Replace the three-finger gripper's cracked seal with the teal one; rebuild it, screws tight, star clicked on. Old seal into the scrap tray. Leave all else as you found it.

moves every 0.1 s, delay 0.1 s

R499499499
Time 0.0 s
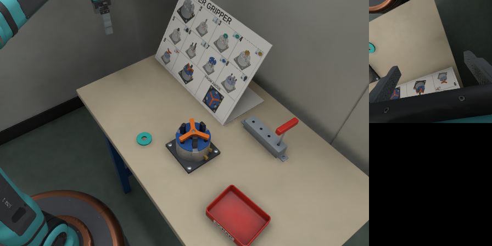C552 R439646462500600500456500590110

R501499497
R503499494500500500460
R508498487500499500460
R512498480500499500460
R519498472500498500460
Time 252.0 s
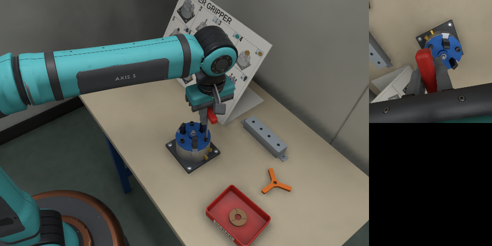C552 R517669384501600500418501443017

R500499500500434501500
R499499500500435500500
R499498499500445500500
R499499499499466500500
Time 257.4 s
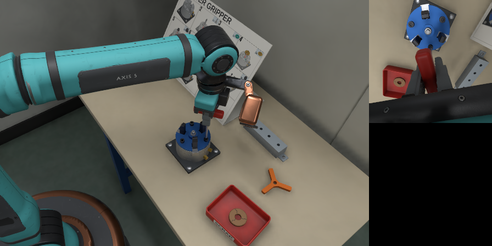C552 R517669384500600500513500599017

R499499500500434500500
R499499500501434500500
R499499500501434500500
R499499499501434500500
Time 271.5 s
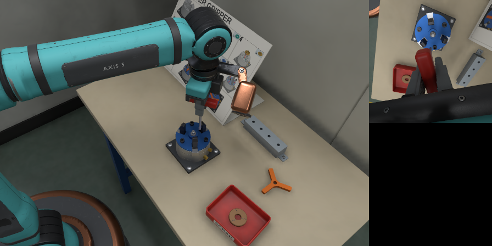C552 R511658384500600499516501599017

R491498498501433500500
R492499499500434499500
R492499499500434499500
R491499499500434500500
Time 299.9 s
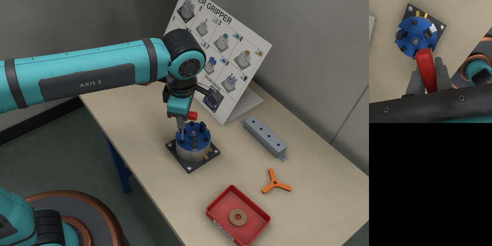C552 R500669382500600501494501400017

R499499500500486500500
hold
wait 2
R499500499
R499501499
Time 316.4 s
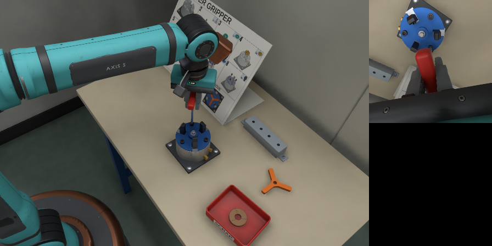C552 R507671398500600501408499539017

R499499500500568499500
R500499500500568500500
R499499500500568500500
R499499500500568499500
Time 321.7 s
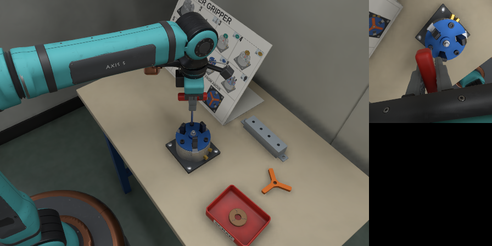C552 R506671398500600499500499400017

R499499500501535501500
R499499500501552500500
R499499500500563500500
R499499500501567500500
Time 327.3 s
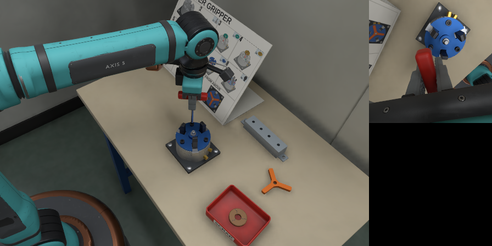C552 R507669398499600500500500400017

R499499500
hold
hold
R499500499
R499501499
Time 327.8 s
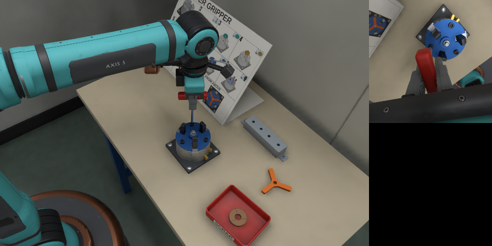C552 R507669398499600500503500400017

R499503499
R499505500500501500500
R499504500500507500500
R499501500500517500500
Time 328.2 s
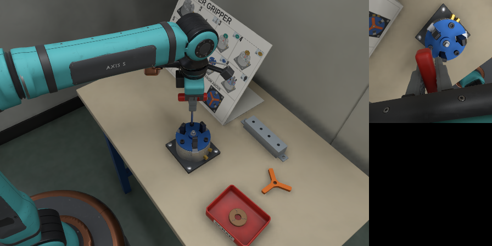C552 R507671398499600500501500400017

R499499499500535500500
R499498499501552500500
R499499499501563500500
R499499500500567500500
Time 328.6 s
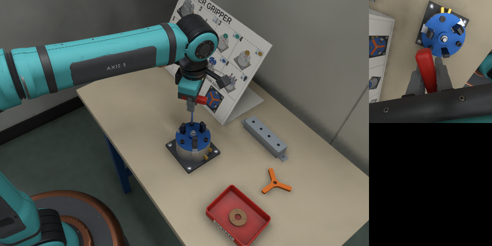C552 R507671398499600500449500414017

R499498500500568500500
R499498500500568500500
R499499499501568500500
R499499499501568499500
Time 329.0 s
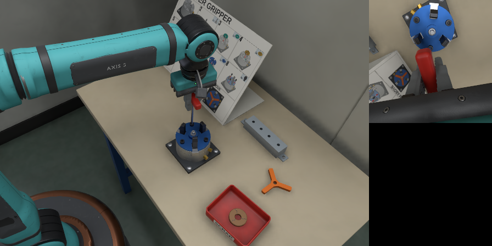C552 R507671398499600501402500480017

R499499499500568499500
R499499500500568500500
R499499500500568500500
R499499500500568500500
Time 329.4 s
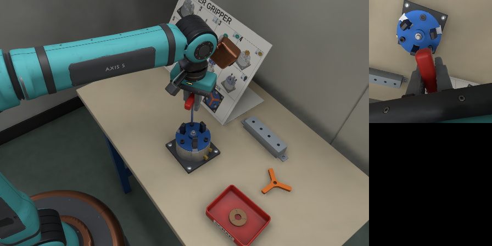C552 R507671398500600501419499559017

R499499500500568500500
R499499500500568500500
R499499500500568500500
R499499500499568500500
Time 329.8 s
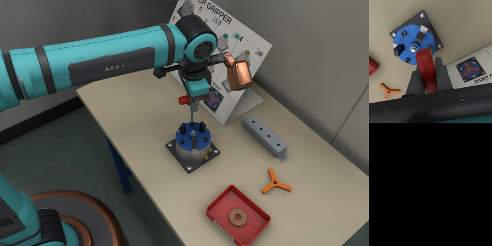C552 R507671398501600501489499599017

R499499500500568500500
R499499500500568500500
R499499500500568500500
R499499500500568501500
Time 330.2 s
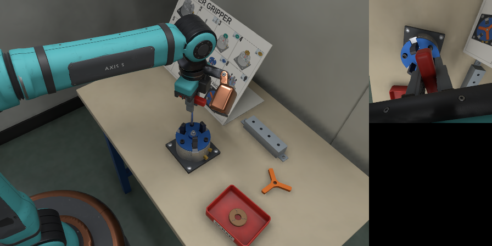C552 R507671398501600500566500575017

R499498500500568501500
R499498500500568501500
R499498500500568500500
R499498500501568500500
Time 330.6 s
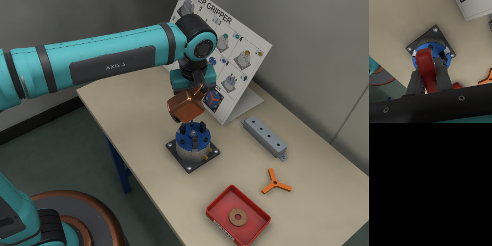C552 R507671398500600499600500502017

R499498499501566500500
R499496499501547501500
R499493500501520501500
R499492500500485500500
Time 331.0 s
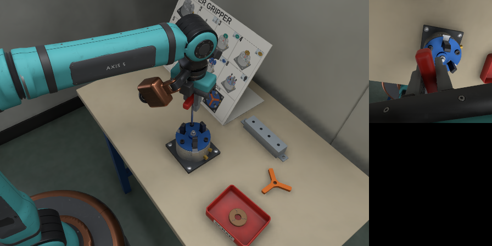C552 R507671398499600499583500445017

R499494500500459500500
R499497499500442500500
R499498499500436500500
R499499499500435499500
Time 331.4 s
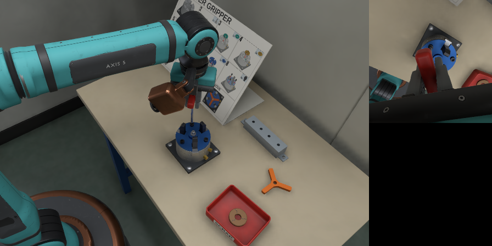C552 R507669398499600500600501500017

R499499500500434499500
R499499500500434499500
R499498500500434499500
R499498499500434499500
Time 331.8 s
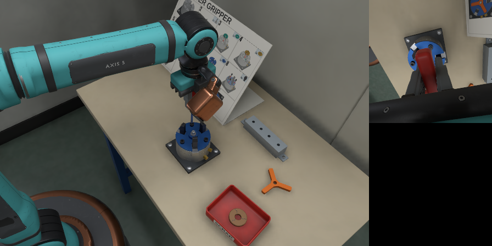C552 R507669398500600500569500572017

R499499499500434499500
R499499499500434500500
R499499500500435500500
R499498500500435500500
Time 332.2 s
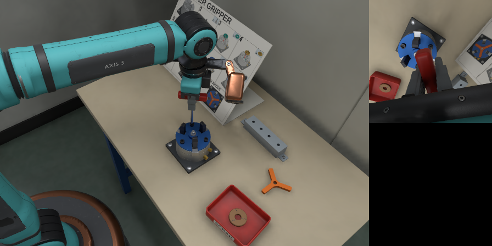C552 R507669398500600500496500600017

R499499500500434500500
R499499499501434500500
R499499499501434500500
R499498499501434500500
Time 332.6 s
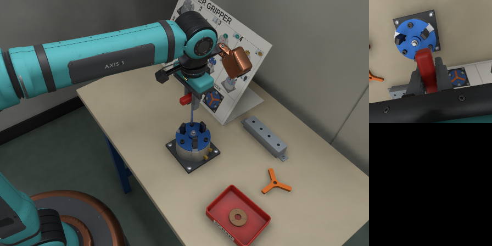C552 R507669398500600500425500566017

R499498500500434500500
R500499500500434500500
R500499500500435500500
R499499499500435500500
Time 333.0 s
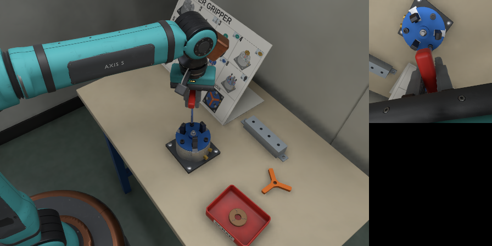C552 R507669398500600500400500492017

R499499499500434500500
R499499499500434501500
R499499500500434501500
R499498500500434501500
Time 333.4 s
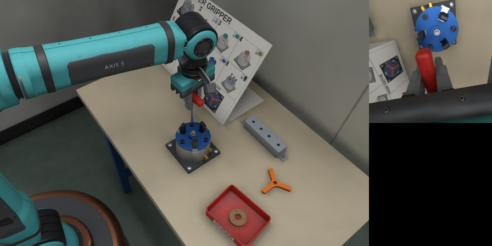C552 R507669398500600501437500422017

R499498499500434500500
R499499499499445500500
R499499499499466500500
hold
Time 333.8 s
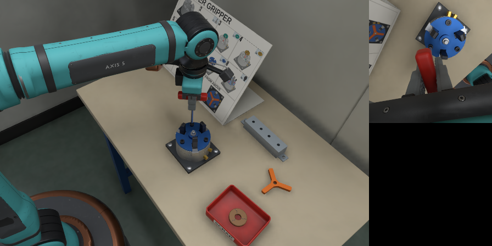C552 R506669398499600500499500400017

hold
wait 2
R500500500
R500501500
R500503500500499500500
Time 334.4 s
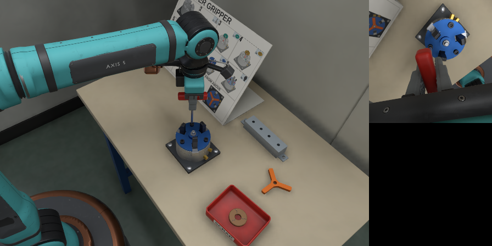C552 R507670398499600500502500400017

R499505500500500500500
R499504500500507500500
R499502500501517500500
R499499500501535500500
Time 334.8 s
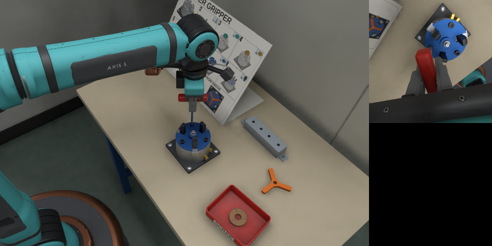C552 R507671398499600500494499400017

R499499500501551499500
R499498500501562500500
R499499500501566500500
R499499500501567500500
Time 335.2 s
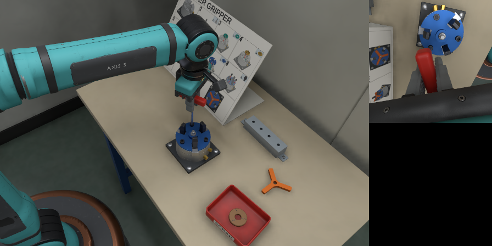C552 R507671398499600500433500426017

R499499500501567499500
R499498500501567499500
R499498500501567500500
R499498500501567500500
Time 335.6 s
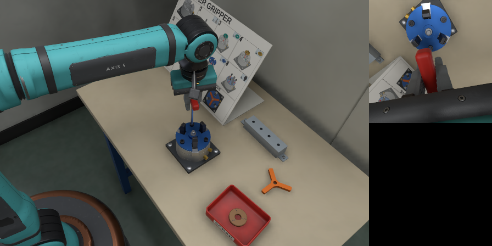C552 R507671398500600501400500498017

R499498500500567500500
R499498500500567499500
R499498500500567500500
R499499500500567500500
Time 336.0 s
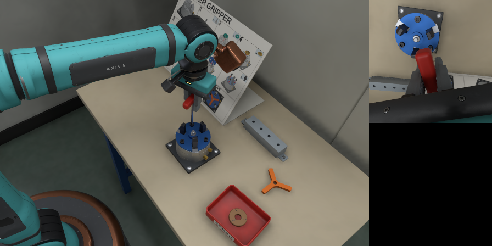C552 R507672398500600501431500572017

R499499500500567500500
R499498500500568500500
R499498500500568500500
R499498500500567500500
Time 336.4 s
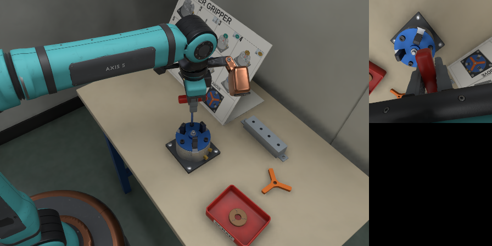C552 R507672398500600500506500600017

R499498500500567500500
R499498500500567500500
R499499500500567500500
R499499500500567500500
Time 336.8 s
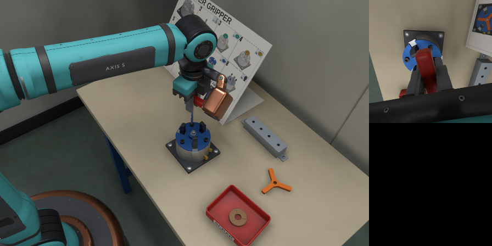C552 R507672398501600500577500564017

R499499500500566500500
R499499500501562500500
R499498500501556500500
R499498500501546500500
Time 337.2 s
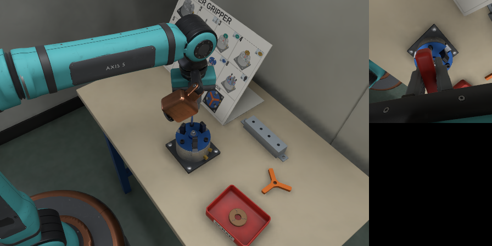C552 R507672398500600499600500494017

R499498500501536501500
R499498500501523500500
hold
R499499500500506500500
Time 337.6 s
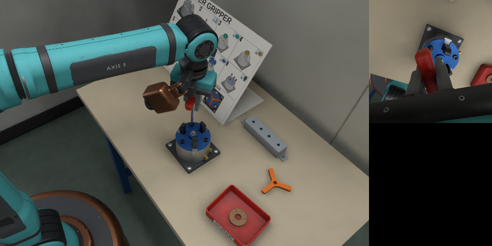C552 R507672398500600500593500464017

hold
hold
R499499500500493500500
R499498500500484500500
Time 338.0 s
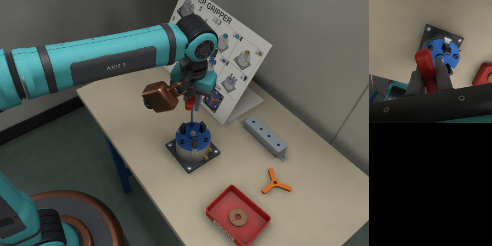C552 R507672398500600499593500464017

R499495500500482500500
R499492500500487500500
R499488499
R499485499
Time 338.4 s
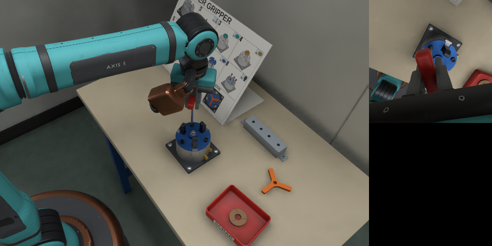C552 R507670398500600499598500481017

R501477499
R504471499500501500500
R511470498500504500500
R519475496500507500500
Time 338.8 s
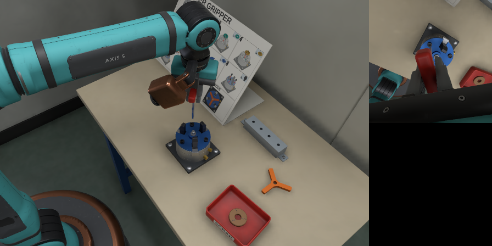C552 R508661398500600499598500479017

R529484494500510500500
R538492493500513500500
R545497492500515500500
R549499491500517500500
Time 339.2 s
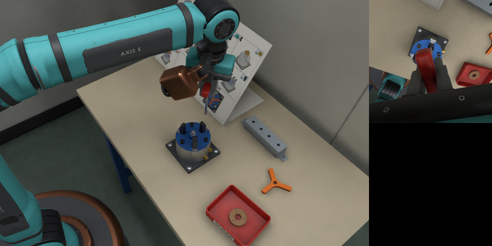C552 R520657396499600499594501465017

R551499490500517499500
R551499490500517499500
R552502490500517499500
R552506491500517500500
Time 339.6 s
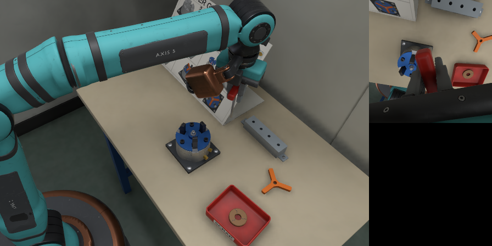C552 R539657393499600500585500447017

R552515491500518500500
R551523491500518499500
R550532491500517499500
R548537491500516499500
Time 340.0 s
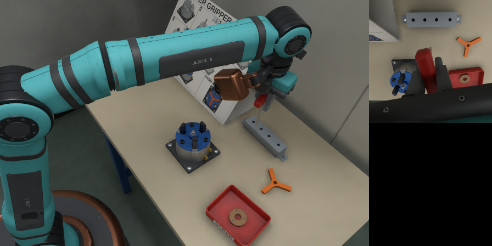C552 R557665390499600500571501430017

R542537492500514500500
R534533494500512500500
R524523496500508499500
R515515497500505499500
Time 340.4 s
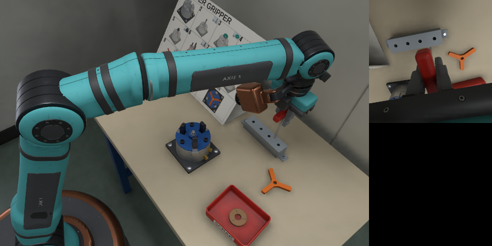C552 R571677387499600500560501420017

R507507498
hold
hold
hold
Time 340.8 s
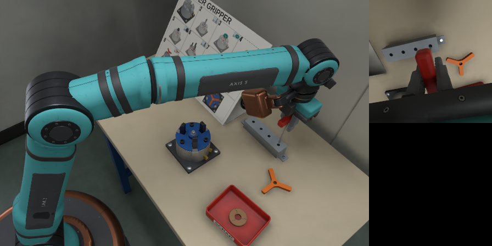C552 R573679387499600500558500419017

R499502501
R499507500
R500511500
R499511500
R499512500
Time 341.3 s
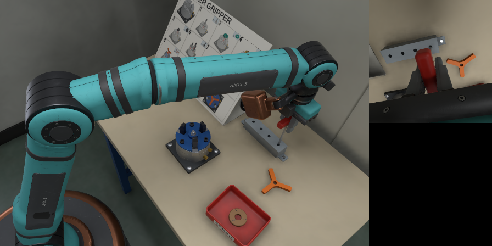C552 R573682387499600500558500419017

R499513500
R499514500
R499513500
R499510501
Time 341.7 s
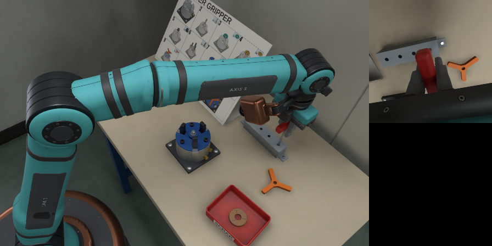C552 R573687387499600500558500419017

R499506500
hold
R499500500
hold
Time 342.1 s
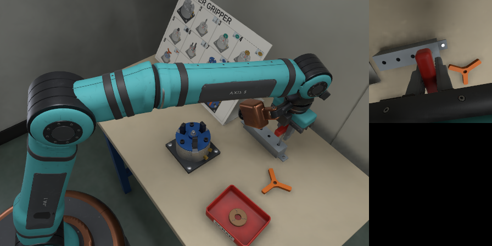C552 R573690387499600500558500419017

hold
R499498500500501500523
hold
hold
hold
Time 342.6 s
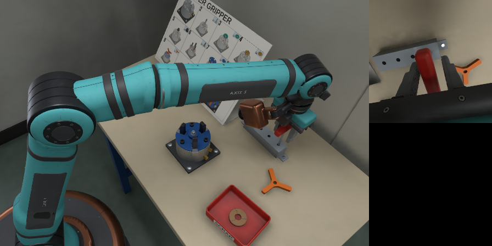C552 R573690387499600500557500418040

R498495500
R498488500
R498475500
R499460501
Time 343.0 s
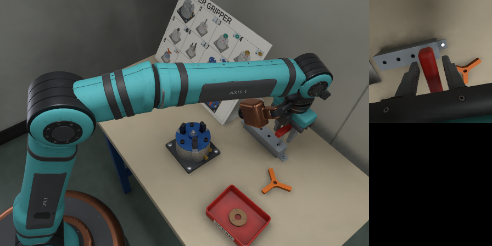C552 R573688387499600500557500418040

R499454500500499500500
R499458500500498500500
R497472496499491500482
R494485491499480500500
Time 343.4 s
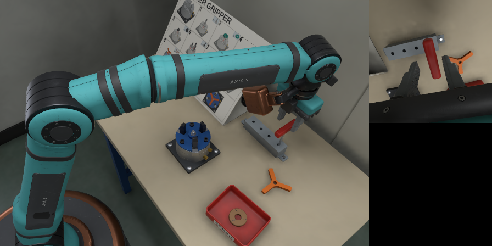C552 R573674387499600500559501419040

R490494484500465500500
R487497479500452500500
R485498475500443500500
R484498473500438499500
